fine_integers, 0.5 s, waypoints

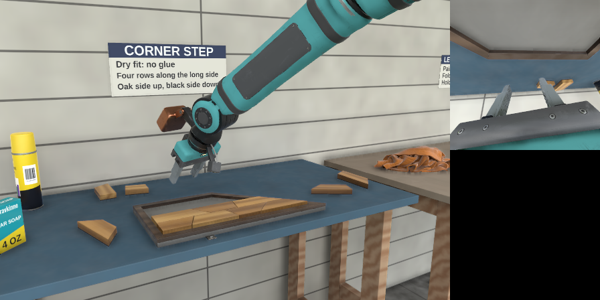R 614 424 69, 53 33 -78, -58 81 -5, 58. Camera -312 429 325, 97 -12 -20, -12 -99 -1
61388,42429,6919,-7774,23503,2029,5785

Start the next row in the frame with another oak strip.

67428,51434,6812,-13274,19722,5742,5785
